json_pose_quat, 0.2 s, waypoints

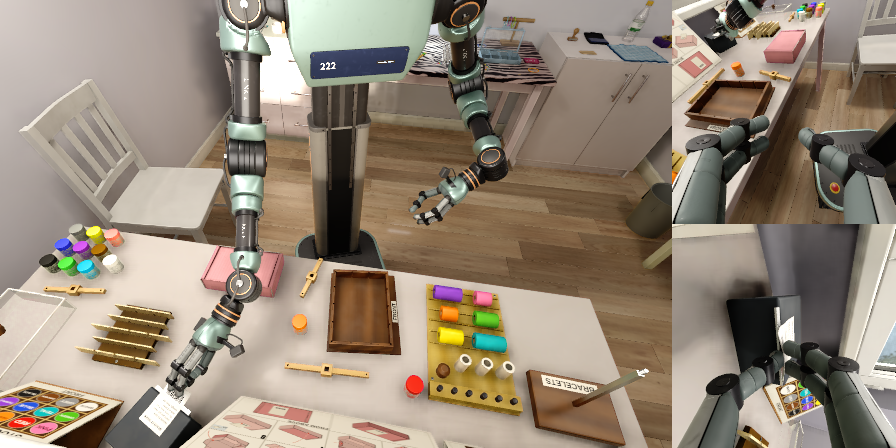R 630 -472 88, 71 -62 -34, 25 -22 94, 0, tips 0 -7 146, 12 7 147, -12 6 147. L 298 150 151, 11 -84 -54, -98 0 -21, 29, tips 0 24 145, 12 -23 147, -12 -23 146. Base. Camera 888 -198 817, -66 13 -74, 18 98 1
{"right": {"position": [0.630, -0.472, 0.088], "rotation": [0.524, 0.745, 0.337, 0.236], "gripper": 0.000, "thumb": [0.000, -0.007, 0.146], "index": [0.012, 0.007, 0.147], "middle": [-0.012, 0.006, 0.147]}, "left": {"position": [0.298, 0.150, 0.151], "rotation": [0.270, 0.583, -0.654, 0.399], "gripper": 0.029, "thumb": [0.000, 0.024, 0.145], "index": [0.012, -0.023, 0.147], "middle": [-0.012, -0.023, 0.146]}, "base": [0.000, 0.000, 0.000]}

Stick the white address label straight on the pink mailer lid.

{"right": {"position": [0.626, -0.468, 0.107], "thumb": [0.000, -0.001, 0.143], "index": [0.012, 0.002, 0.145], "middle": [-0.012, 0.001, 0.145]}, "left": {"position": [0.297, 0.150, 0.152], "thumb": [0.000, 0.023, 0.145], "index": [0.012, -0.022, 0.147]}}
